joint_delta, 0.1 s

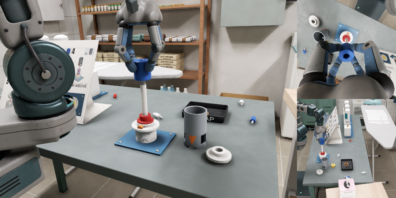R joints 47 -21 -18 120 -1 78 -93, 391 -224 220, 0 0 -100, 37 93 0, 38, tips 0 -28 157, 28 0 158, 0 28 158, -28 0 157. Torso joints 575. Base. Camera -99 -521 328, 82 47 -33, 48 -87 -5

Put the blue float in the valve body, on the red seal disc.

R501498504531502465499486t500514494i477500489m500477488r521500490 B500500500
